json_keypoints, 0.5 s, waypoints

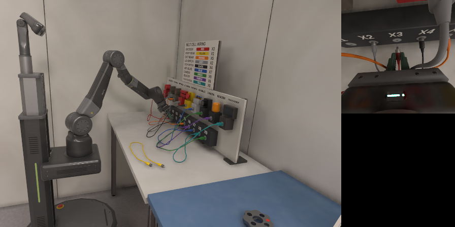R 686 133 900, 56 0 -83, 0 -100 0, 12. Base. Camera 71 -1287 1328, 39 89 -25, 92 -38 7
{"arm": {"points": [618.5, 132.7, 998.9, 686.0, 148.8, 899.6, 685.9, 116.6, 899.5]}, "base": [0.0, 0.0, 0.000]}

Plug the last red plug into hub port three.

{"arm": {"points": [633.0, 131.9, 997.8, 700.4, 141.9, 898.5, 700.3, 121.9, 898.5]}}
